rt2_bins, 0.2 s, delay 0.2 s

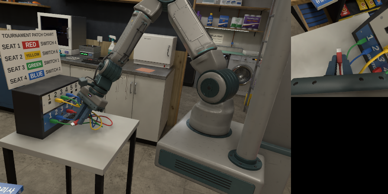R 500 212 81, 31 41 -86, 95 -13 28, 13. Base. Camera -46 743 453, 43 -84 -33, -87 -48 10

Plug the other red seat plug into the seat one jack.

0 133 133 140 141 137 80 255 128 128 128
